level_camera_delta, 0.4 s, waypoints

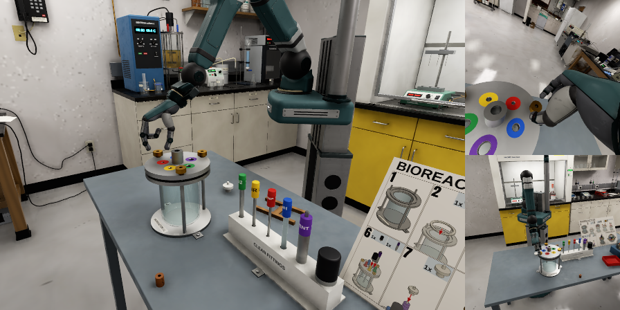R -216 258 762, 3 96 -28, -97 -3 -23, 22, tips 15 21 124, 15 73 125, 6 43 74. Base. Camera 478, 0 35 94, 100 -1 0

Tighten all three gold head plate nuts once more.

R530475500512479509499t500500500i500500500m500501500 B500500500
